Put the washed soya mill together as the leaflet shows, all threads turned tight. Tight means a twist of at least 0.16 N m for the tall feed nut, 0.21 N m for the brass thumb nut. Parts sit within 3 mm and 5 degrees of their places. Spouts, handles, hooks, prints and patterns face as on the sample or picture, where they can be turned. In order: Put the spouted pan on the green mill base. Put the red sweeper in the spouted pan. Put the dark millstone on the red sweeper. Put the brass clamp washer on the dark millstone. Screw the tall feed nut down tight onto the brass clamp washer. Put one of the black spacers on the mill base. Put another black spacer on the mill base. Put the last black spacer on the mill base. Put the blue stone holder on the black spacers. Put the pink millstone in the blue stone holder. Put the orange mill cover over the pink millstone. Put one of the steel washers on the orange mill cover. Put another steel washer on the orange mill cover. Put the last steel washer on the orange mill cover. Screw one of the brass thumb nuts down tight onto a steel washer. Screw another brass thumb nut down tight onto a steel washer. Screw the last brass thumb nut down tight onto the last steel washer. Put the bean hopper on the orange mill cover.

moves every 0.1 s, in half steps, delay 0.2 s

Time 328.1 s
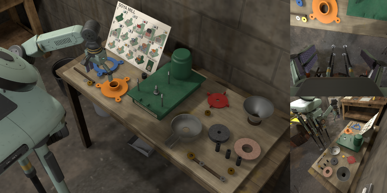C546 R434751531500600500579500439120e349722535

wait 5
R514504496500498500460
R529510490500498500460
R555520482500496500460
R577528474500494500460
R590532470500494500460e586500533
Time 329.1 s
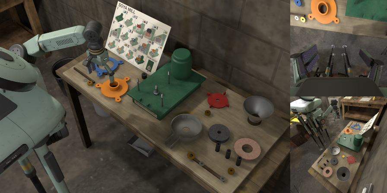C546 R437752530500600500580500440111e352721535

R594534468500492500460e595506532
R594536468501492498460e597514529
R599534466501492498460e604520526
R599534466500492497460
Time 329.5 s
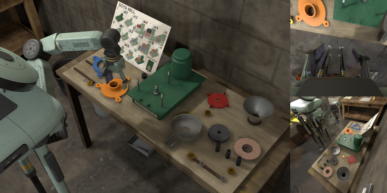C546 R455759524499600500583501444075e370720541

R594534468500492497500e599520510
R596536466500492497500e606532508
R597538467500492497500e602526497
R597536467501492498500
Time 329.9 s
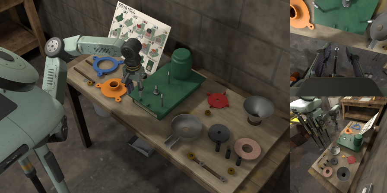C546 R476766517499600500586501449039e393723545

R594532468501494498500
R597534467500494497500
R599536469500492497500
R597536467501492498500
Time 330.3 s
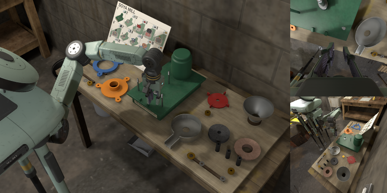C546 R497774510499600500589501454026e415727542

R599536466501492498500
R597536467500492497500
R596534469500492497500
R597536467501492498500
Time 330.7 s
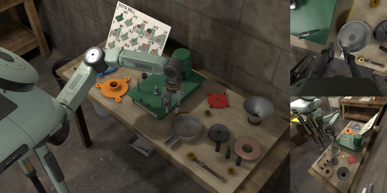C546 R519782502499600500591501459026e436731534

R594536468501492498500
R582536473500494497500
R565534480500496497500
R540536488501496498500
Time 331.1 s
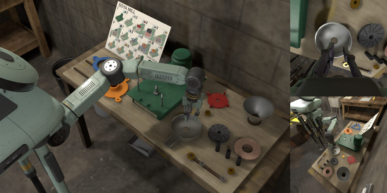C546 R540789495499600500594501465026e454738520

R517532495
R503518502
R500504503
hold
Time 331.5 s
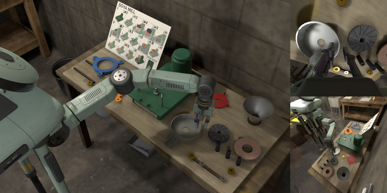C546 R549797492499600500594501467026e462743512

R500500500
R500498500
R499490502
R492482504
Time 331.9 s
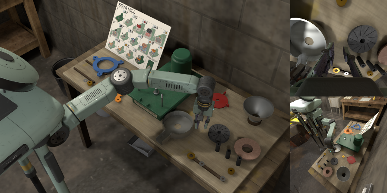C546 R549797492500600500594500467026e462743512

R476480514
R463484521
R460496525
R464508520
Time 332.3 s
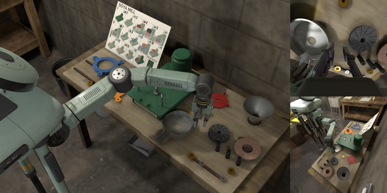C546 R547794493500600500594500467026e459741515

R478518511
R492522504
R500514500
hold
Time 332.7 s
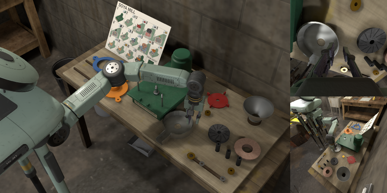C546 R540795498500600500594500467026e453740522

R500500500
hold
R500502500
R500508500
R500518500
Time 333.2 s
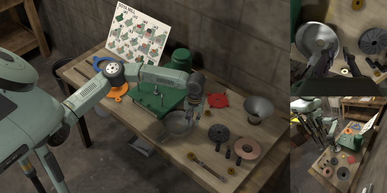C546 R539797498500600500594500467026e453741523

R500534500
R498542499
R498536499
R500524500500502500474
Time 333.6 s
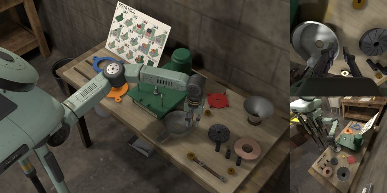C546 R540801498500600500594500467026e453743523

R500512500
R500506500
hold
hold
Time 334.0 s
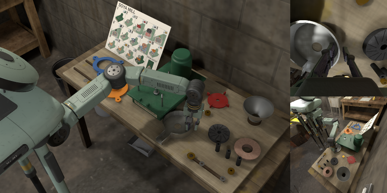C546 R539807497500600500594500466022e453746524

hold
hold
hold
R507492495
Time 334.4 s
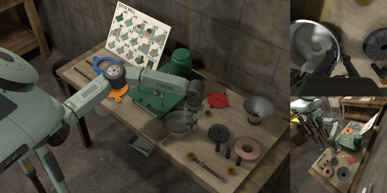C546 R539807497500600500594500466007e453746524

R514486488
R523480477
R524474473
R515454484
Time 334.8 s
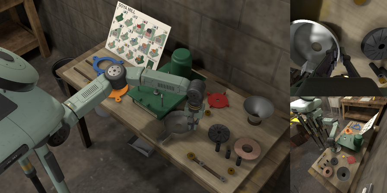C546 R541806496500600500594500466007e454746523

R503436500
R493416512
R488402518
R485398522
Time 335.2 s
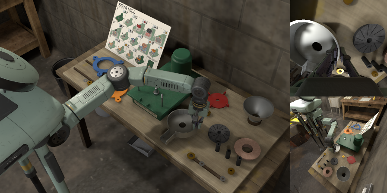C546 R544797493500600500594500466007e457742518

R483400525
R475406534
R470416545
R460438563
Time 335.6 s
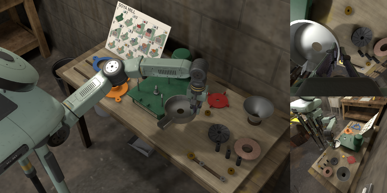C546 R541775498501600500594499466007e454732517

R450460576500498503500
R446482585
R443496588e442492548
R444508586e438496546
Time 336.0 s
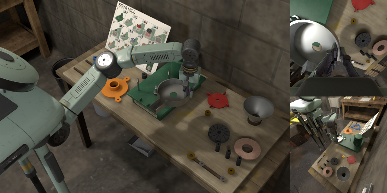C546 R533762511501600500594499467007e446726522

R443514585
R452522574
R460530563
R477544535
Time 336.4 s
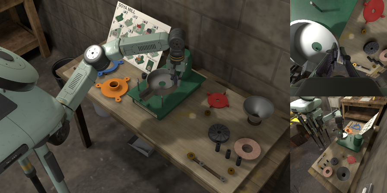C546 R521763530501600500594499467007e433726533

R489554514
R498562503
R499564502
R498550499
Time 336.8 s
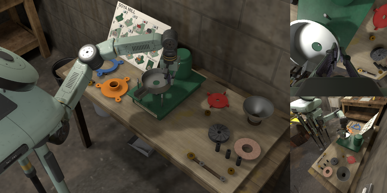C546 R515773539500600500594500467007e426730539

R498532499
R498514499
hold
R500498500
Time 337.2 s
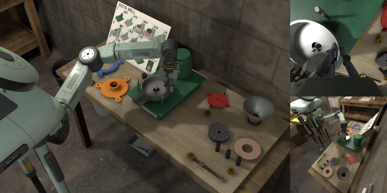C546 R515784539500600500594500467007e425735542

hold
R500498500500500503500
R501500498501502506500
R502502494501502508500
R501506496502500507500
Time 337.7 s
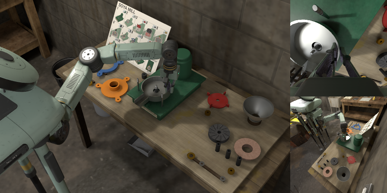C546 R515785539500600500594500467007e425736542

R500508500
R500508500
R500508500
R500508500
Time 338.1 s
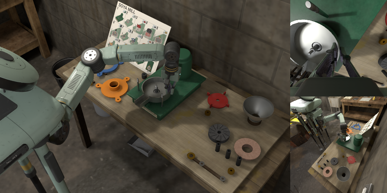C546 R515787539497600501594503466007e427736541

R497508500
R497506500
R500502500
hold
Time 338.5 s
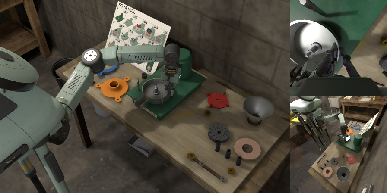C546 R515790539497600501594503467007e427737541

hold
R500498500500502503511
R500500500500502500500
hold
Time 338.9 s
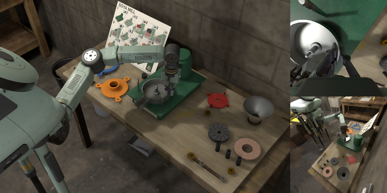C546 R515790539497600501594503467007e427738541

hold
hold
hold
hold
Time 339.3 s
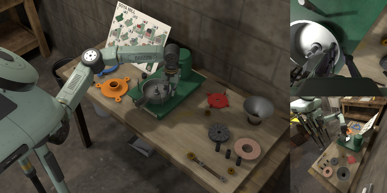C546 R515790539497600501594503466018e427738541

R500492500
R500482500
R500468500
R500460500
R500464500
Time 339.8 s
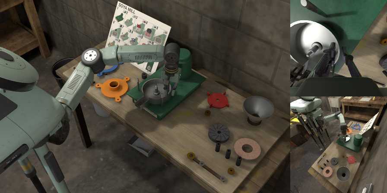C546 R515788539497600501594503466018e427737541

R498478499
R500488500
hold
R500500500
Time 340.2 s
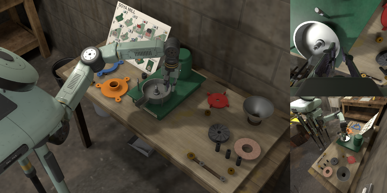C546 R515781538497600501594503466018e428734539

hold
hold
B502497500
B505491500
B509484500
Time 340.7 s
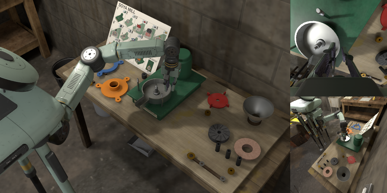C546 R515780538497600501594503466018e428733539

B513478500
B517473500
B519469500
B521465500
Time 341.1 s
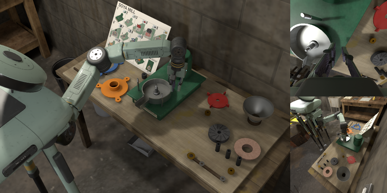C546 R524780537497600501594503466018e435733538

B523461500
B523460500
B524460500
B523461499
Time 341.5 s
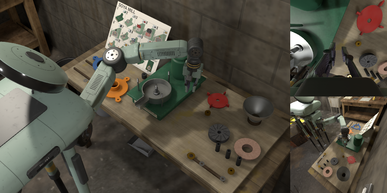C546 R543780535497600501594503466018e453733536

B523462499
B521465500
B520468500
B517472500
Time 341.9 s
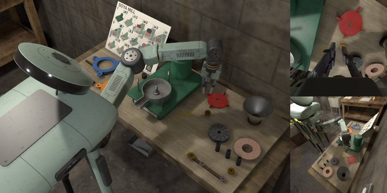C546 R563780533497600501594503466018e473733534

B513478500
B509484500
B506490500
B502496500
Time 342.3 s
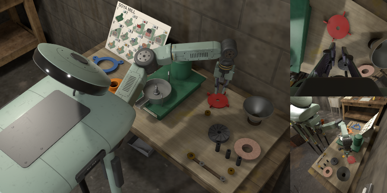C546 R576780531497600501594503466018e488733532

hold
hold
hold
hold
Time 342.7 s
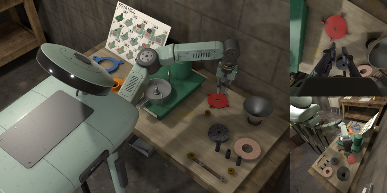C546 R578780531497600501594503466018e491733532

hold
hold
R501512508500494500540
R501526518501486498540
R500548536500472497540
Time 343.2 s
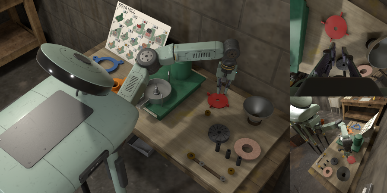C546 R578780531497600501594503466018e490733532

R500566548500462497540
R502574552500462497540
R501570544500468497540
R499556527500478497540
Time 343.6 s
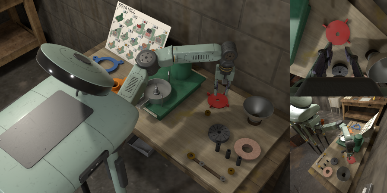C546 R578790538498600500599502485042e489738534

R500540510501490498540
R502518501501498498540
R500506500500500500540
hold
